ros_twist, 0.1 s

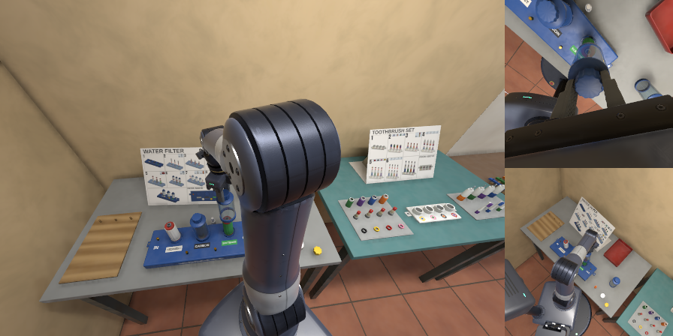R 394 -83 291, 0 0 -100, 53 -85 0, 36. Base. Camera 6 101 790, 58 -47 -67, -63 -78 0

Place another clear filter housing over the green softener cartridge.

twist: {linear: {x: 0.013, y: 0.012, z: -0.005}, angular: {x: 0.00, y: -0.01, z: 0.10}}
gripper: {position: 0.001}
cmd_vel: {linear: {x: 0.000, y: 0.000}, angular: {z: 0.00}}
